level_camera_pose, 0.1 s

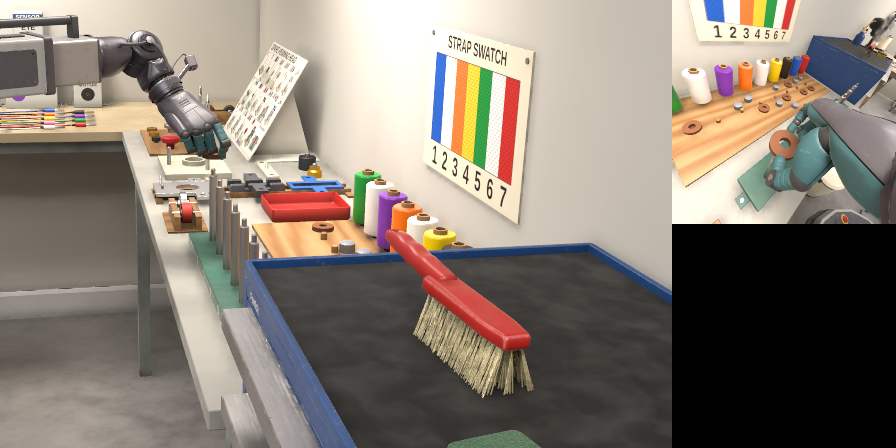R -209 413 1782, 27 93 23, 65 0 -76, 17, tips 17 22 105, 17 75 105, 7 33 71, -8 28 64, -17 31 57. Base. Camera 589, 1 28 96, 100 -4 0
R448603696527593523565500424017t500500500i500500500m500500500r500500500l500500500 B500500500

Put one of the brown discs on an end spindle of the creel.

R448605695527593523565500424002t500503499i500496499m501500501r499501500l500500501
